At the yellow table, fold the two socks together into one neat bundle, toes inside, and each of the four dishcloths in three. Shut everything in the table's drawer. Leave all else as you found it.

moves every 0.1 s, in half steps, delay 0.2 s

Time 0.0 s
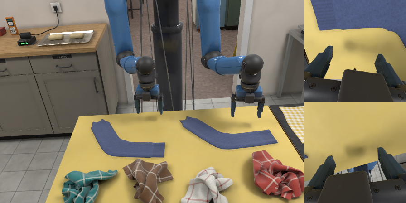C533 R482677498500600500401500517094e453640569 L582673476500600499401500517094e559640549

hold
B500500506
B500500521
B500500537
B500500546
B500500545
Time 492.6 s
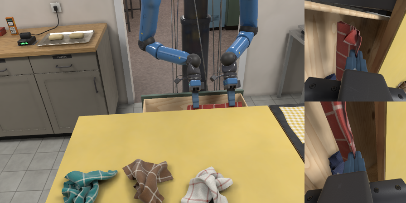C533 R538696527499582442499442418003e480638615 L583696527500582443499443418003e626634627

R500534472490500498500 L500534472488500500500
R500532470486500500500 L500532470488500500500
R500530466484500500500 L502530466486500500500
R500526462484500500500 L500524462482500500500
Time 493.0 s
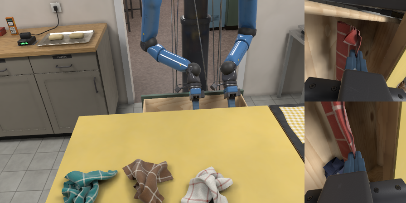C533 R538706520499576435499435424003e484639613 L583706520499576436499436424003e622636623

R500518468486500500500 L500518468484500500500
R500510478488500500500 L500512478490500500500
R500504490 L500506490
L500500496498500500500
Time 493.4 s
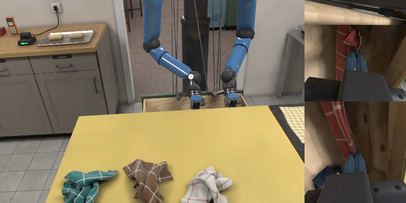C533 R538710514499569428499428431003e487640610 L583710514499569428499428431003e619638620

L500498500
R500500500
hold
hold
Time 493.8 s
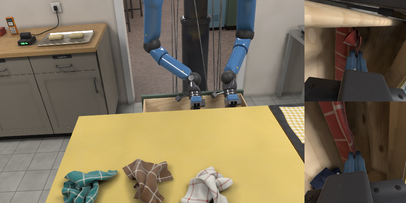C533 R538710513499568427499427432003e487640610 L583710513499568427499427432003e619638619

hold
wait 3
R500506496 L500506496
R500514492 L500514492
R500520494 L500522492
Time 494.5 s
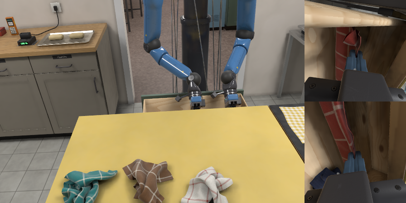C533 R538711513499568427499427432003e488640609 L583711513499569427499427431003e619638619

R500524498502500500500 L500524498502500500500
R500524506508500500500 L500522508508500500500
R500522516516500500500 L500522518516500500500
R500520524522500500500 L500520524520500500500
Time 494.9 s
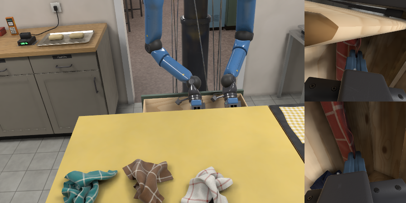C533 R538716512499570429499429430003e490641608 L583716512500570429499429430003e617639617

R500518526524500500500 L500518526524500500500
R500520526524500500500 L500520526524500500500
R500520524522500500500 L500520524522500500500
R500518524522498500500 L500520524522500500500
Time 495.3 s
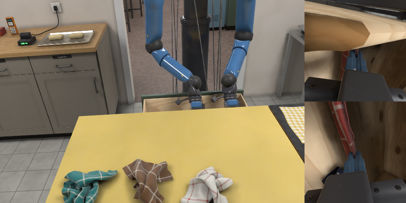C533 R538721518499581442499442419003e490641607 L583721518500581442499442419003e616639616

R502518524522500500500 L500518524522500500500
R500518524520500500500 L500518524522500500500
R500518524520500500500 L500518524520500500500
R500518524520500500500 L500516524520500500500
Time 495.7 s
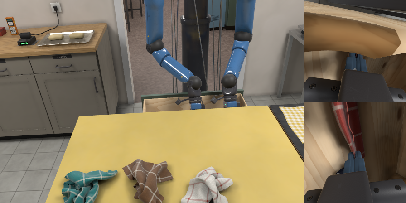C533 R538725523500589455499455411003e492641606 L583725523500590456499456410003e615639615

R500518526520500500500 L500516524520500500500
R500518526518500500500 L500518524518500500500
R500516524518500500500 L500518526518500500500
R500518522518500500500 L500518524516500500500
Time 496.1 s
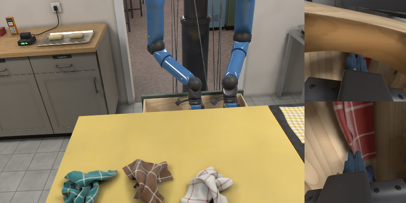C533 R539729529500595469499469405003e493641605 L583729528500595469499469405003e613640613

R500518522516500500500 L500516522514500500500
R500514518510500500500 L500514518512500500500
R500510512508500500500 L500510512508500500500
R500506506 L500506506
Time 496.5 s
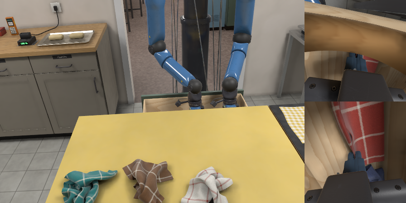C533 R539732533500598479499479402003e494641603 L583733533500598479499479402003e613640611

L500502502502500500500
hold
hold
R500500500500500500510 L500500500500500500510
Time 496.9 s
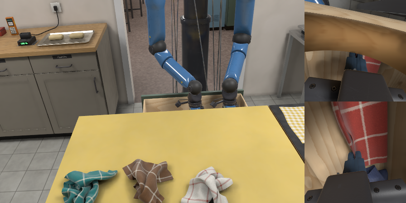C533 R539733534500598481499481402003e495641603 L583733534500598481499481402003e612640611

R500500502500500500505 L500500500500500500505
R500500502500500500514 L500500502502500500514
R500498504502500500500 L500498504
R500498504502500500525 L500498504502500500520
R500500504502500500500
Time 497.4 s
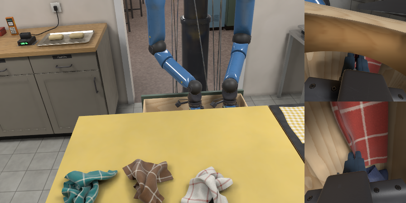C533 R539733535500598481499481402003e495641603 L583733534500598482499482402006e612640611

R500500504502500500536 L500498502502500500534
R500498502502500500500 L500498504
R500498502502500500527 L500498504502500500518
R500498502502500500500
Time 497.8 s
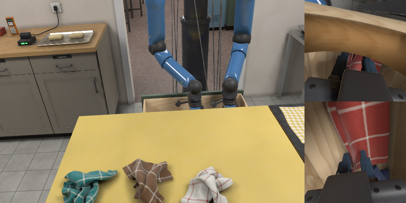C533 R539733535500598483499483402031e495641603 L583733535500599483499483401039e612640611

R500496500502500500500 L500498500502500500500
R500492500502500500500 L500492500
R500486500502500500500 L500486500502500500500
R498476502502500500500 L500476500
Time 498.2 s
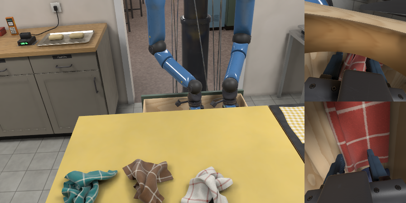C533 R539732535500599484499484401051e495641603 L583732535500599485499485401051e612640611

R500466500502500500500 L500466500502500500500
R500458500 L500456502
R500450500 L500450500
R500440498 L500440496
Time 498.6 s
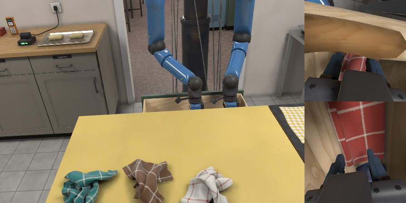C533 R539725535500599485499485401051e493641605 L583725535500599486499486401051e613640613

R500430494498500500496 L500430494498500500496
R500418490494500500500 L498418490494500500500
R498408488492500500493 L498408486492500500493
R500406484490500500500 L500406484490500500500
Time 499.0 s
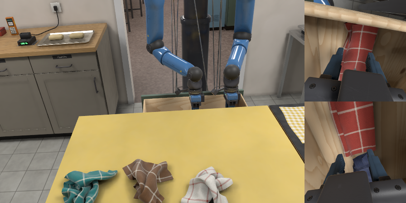C533 R539709534500599483499483401048e491641608 L583709534500599484499484401047e615639616

R500408480488500502500 L500410480488500498500
R500410474484500502500 L500412474484500498500
R500412470480500500496 L500412470480500500496
R500422466478500500500 L502420466478500500500
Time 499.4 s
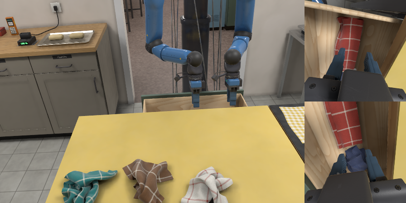C533 R538691531500597476499476403044e490641609 L583691531500597476499476403044e615639618

R496432462480500500500 L502432462480500500500
R486442458482500500500 L506442458482500500500
R474450454484500500500 L512450454484500500500
R456454450484502502500 L518454450486498500500
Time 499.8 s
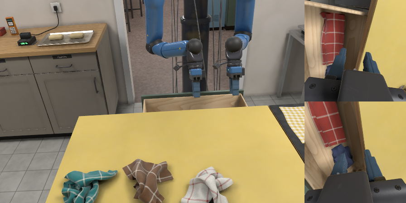C533 R537673522500592460499460408040e491641608 L583673522499591460499460409040e615639616

R442458446486502502500 L524458446486498500500
R428466442488500500500 L532466442488500498500
R422474442490500500500 L534474442490500498500
R434482452492500500500 L530482452492500500500
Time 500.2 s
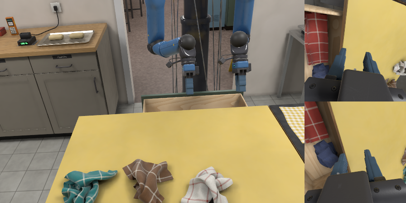C533 R524664510500587451499451413040e494641608 L589664510500587451499451413040e610641611

R452490466494500502500 L522492466
R476496482 L512496482498500500500
hold
R500500502
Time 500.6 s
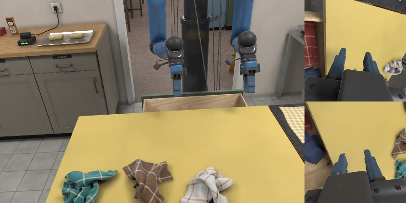C533 R514662502500585447499447415040e496641606 L593662502500585448499448415040e608641606

hold
R498500498
R488500482500496504500
R476500462500492508500
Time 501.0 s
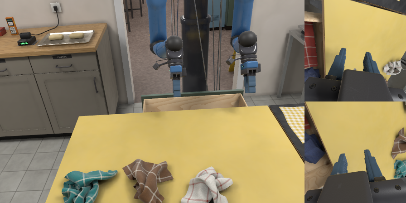C533 R513661502499585447499447415040e497641606 L593662502500585447499447415040e608641605

R464500444500488512500
R456500432500484516500
R452500428500482518500
R452500430500482518500
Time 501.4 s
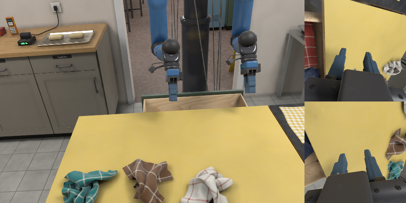C533 R507662493497585447509447415040e498642599 L593662502500585447499447415040e608641606

R454500432500482518500
R454500434500482518500
R454500434500480518500
R454500434502480520500 L500500500
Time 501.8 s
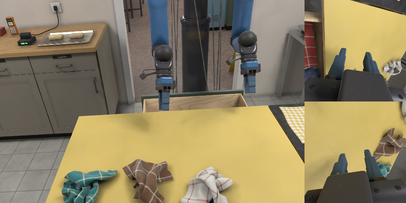C533 R495662475493584447531451418040e499640582 L593662502500585447499447415040e608641606

R456502438502480520500
R456502440502478518500
R456502440502478518500
R456502442502478520500
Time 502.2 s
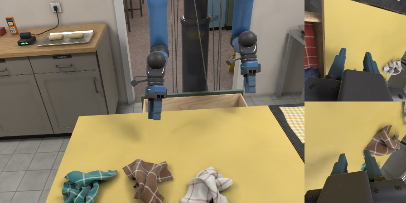C533 R485663461490584447550459424040e496637569 L593662502500585447499447415040e608641606

R458506444504478520500
R460510444504476520500
R460514446504476520500
R460518448504476520500
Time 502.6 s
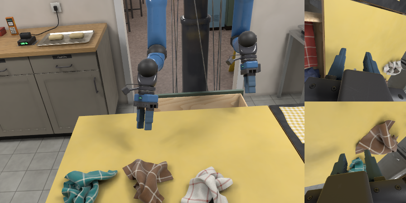C533 R476664450487584448566468432040e494633560 L593662502500585447499447415040e608641606

R460522448506476522500
R460524450506476522500
R462526452506474522500
R466528454506474522500
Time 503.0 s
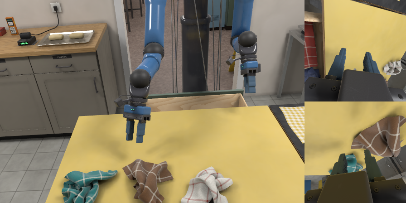C533 R467668438483584449582483445040e490626548 L593662502500585447499447415040e608641606

R472522464506480518500
R480516478504486512500
R492508490
R500502498500498502500
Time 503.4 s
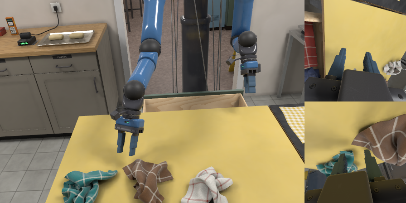C533 R459674428480584450592499461040e486616536 L593662502500585447499447415040e608641606

hold
hold
hold
hold
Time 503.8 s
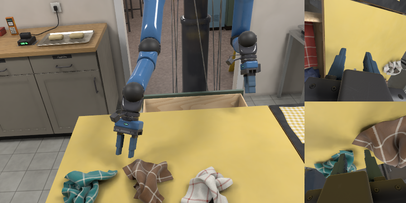C533 R459675428479584450592500462040e486616536 L593662502500585447499447415040e608641606

R498508494
R496516486
R494520480
R496524480
R496522482
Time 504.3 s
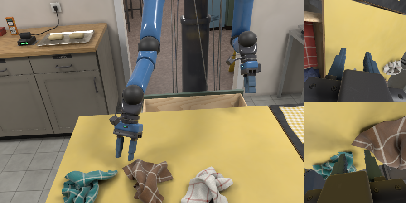C533 R459678425480584450592500462040e485611532 L593662502500585447499447415040e608641606

R498520488
R498516494
R500512498
R500510500
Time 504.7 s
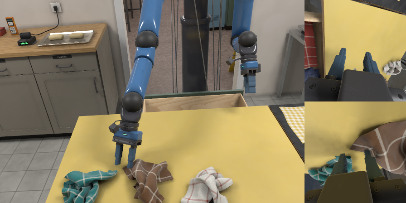C533 R458682423479584450592500462040e484604526 L593662502500585447499447415040e608641606

R500508500e496456474
R500504500e496458478
R500500502e498472486
hold
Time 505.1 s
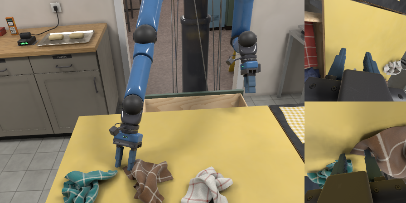C533 R458684422479584449592500462040e483596521 L593662502500585447499447415040e608641606

hold
hold
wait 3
R502500500500500500496
hold
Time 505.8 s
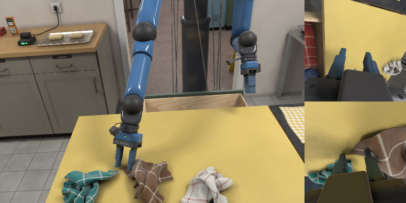C533 R458684423480584450592500462040e483593519 L593662502500585447499447415040e608641606

R500500502500500500492
hold
hold
R500500500
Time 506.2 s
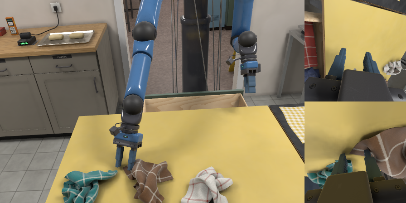C533 R458684423480584449592499462032e483592518 L593662502500585447499447415040e608641606

R500500500500500500496
hold
hold
R500500500500500500494
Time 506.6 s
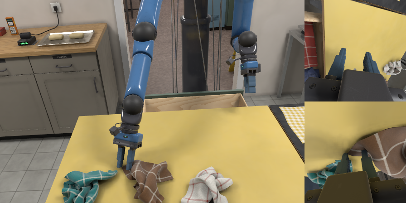C533 R458684423480584449592499462028e483592519 L593662502500585447499447415040e608641606

hold
hold
hold
R500500500500500500497
hold
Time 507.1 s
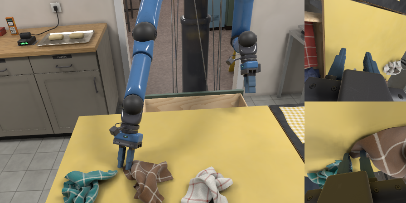C533 R458684423480584449592499462022e483593519 L593662502500585447499447415040e608641606

hold
hold
R500500500500500500496
hold
hold
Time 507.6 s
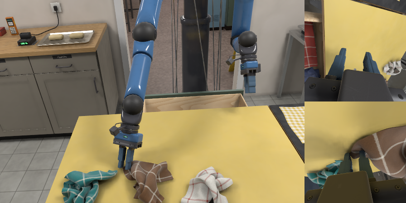C533 R458684423480584449592499462015e483593519 L593662502500585447499447415040e608641606

hold
R498500502500500500496
hold
hold
R500500500
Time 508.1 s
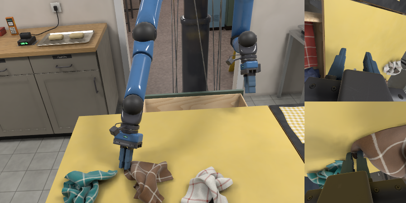C533 R458684423480584449592499462011e483592518 L593662502500585447499447415040e608641606

R500500500500500500497
Re506536518
R500498500500500502503e506546524
Re504522512
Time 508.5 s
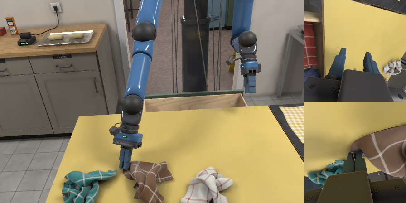C533 R458684423480584449592499462006e483592519 L593662502500585447499447415040e608641606

R500498498500500500497e500502500
R500496498500500500497e500496496
Re500500500
R500496500
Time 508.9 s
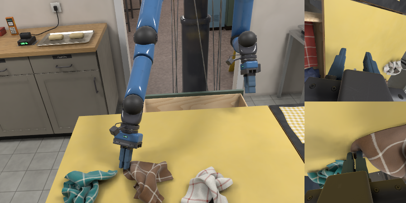C533 R458684423479584450592500462008e483598522 L593662502500585447499447415040e608641606

R500498500
hold
R500498500
hold
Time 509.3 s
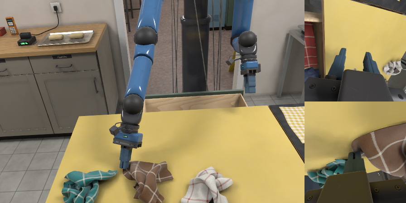C533 R458684422479584450592500462003e484598522 L593662502500585447499447415040e608641606

hold
hold
hold
R500492504
R502482508498502500500
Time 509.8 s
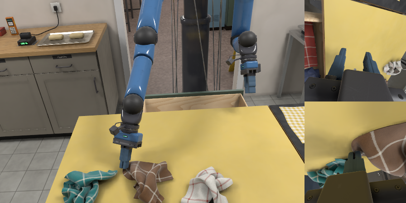C533 R458684422479584450592500462003e484598522 L593662502500585447499447415040e608641606

R504470514496502500500
R508460518496502498500
R510454520494504498500
R512448520494504498500
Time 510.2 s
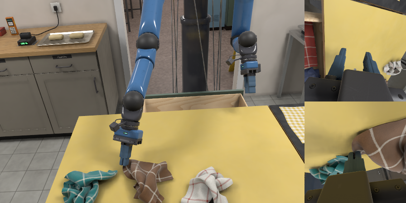C533 R459679424479583448592499461003e486612532 L593662502500585447499447415040e608641606

R514446520494504496500
R514442520492504494500
R516434522490504492500
R518424522490504490500
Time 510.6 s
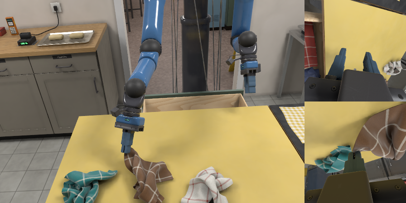C533 R461667429479581445591495458003e488621541 L593662502500585447499447415040e608641606

R522416522486504488500
R524410522484506484500
R526408522482506480500
R528404522482506478500
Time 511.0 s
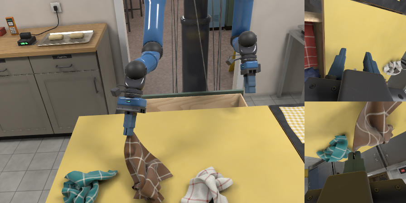C533 R466650434484577438588483456003e489625547 L593662502500585447499447415040e608641606

R532404522482506478500
R534406524482504476500
R536412524486504476500
R538416524488504476500
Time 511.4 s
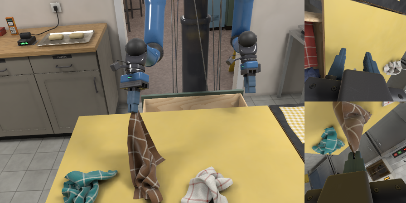C533 R473629439493569428582463456003e490628551 L593662502500585447499447415040e608641606

R544418524488502474500
R550418526488502472500
R556418526490502472500
R562418528492500470500
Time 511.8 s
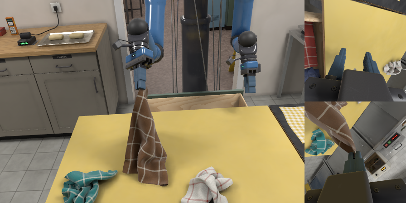C533 R480613444502563422574447459003e490627550 L593662502500585447499447415040e608641606

R568420528492500468500
R570426528492500470500
R568436528494498472500
R566446526496498472500
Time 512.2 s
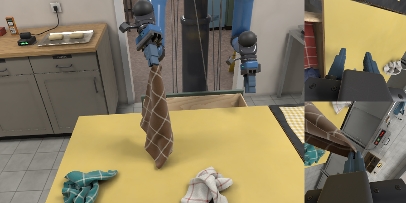C533 R496593452515554417557427463003e493625547 L593662502500585447499447415040e608641606

R562458524496500474500
R558468524498500478500
R554476522500498482500
R550480520500498482500
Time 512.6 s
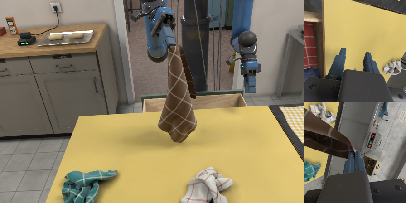C533 R509583457525548416543417466003e496625545 L593662502500585447499447415040e608641606

R550482520500498482500
R548484520500498484500
R546486520502496486500
R546490518502496486500
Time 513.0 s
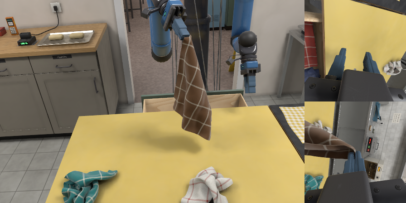C533 R520578461532543416531411466003e500625545 L593662502500585447499447415040e608641606

R544492518502496486500
R540494516504496488500
R532496512504496492500
R522498508502498494500
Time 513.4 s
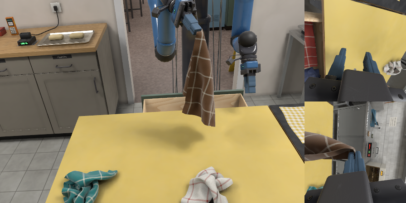C533 R530576465539541417522409465003e504625546 L593662502500585447499447415040e608641606

R510498504
hold
hold
hold
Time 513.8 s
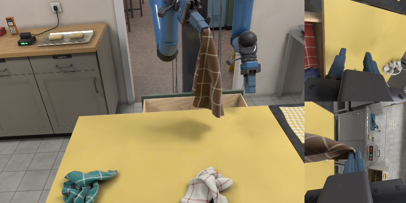C533 R536575467542540419518409464003e506625546 L593662502500585447499447415040e608641606

hold
hold
hold
hold
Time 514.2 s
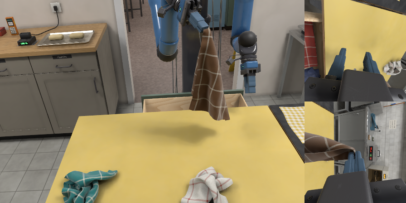C533 R535575467542540419518409464003e506625546 L593662502500585447499447415040e608641606

hold
hold
hold
hold
